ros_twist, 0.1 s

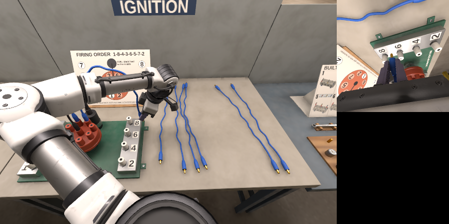R 677 94 153, 5 46 -89, -100 7 -2, 15. Base. Head -2 47. Camera 250 -2 633, 68 -2 -73, -3 -100 0

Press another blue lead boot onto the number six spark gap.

twist: {linear: {x: -0.042, y: 0.164, z: -0.031}, angular: {x: 0.49, y: 0.00, z: -0.28}}
gripper: {position: 0.000}
cmd_vel: {linear: {x: 0.000, y: 0.000}, angular: {z: 0.00}}
head: {pan: 0.00, tilt: 0.00}
